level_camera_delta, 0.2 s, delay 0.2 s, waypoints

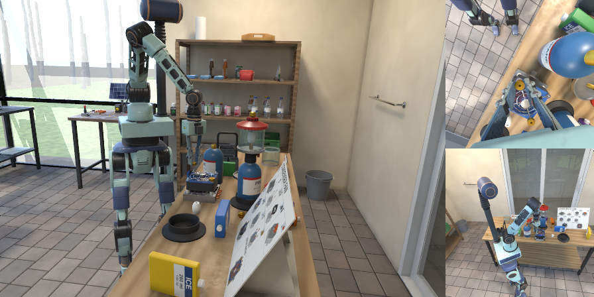R -120 423 1356, -1 100 0, 81 0 59, 24. Base. Camera 573, 1 26 97, 100 -3 0

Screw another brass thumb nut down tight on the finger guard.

R501510500499500500494 B500500500
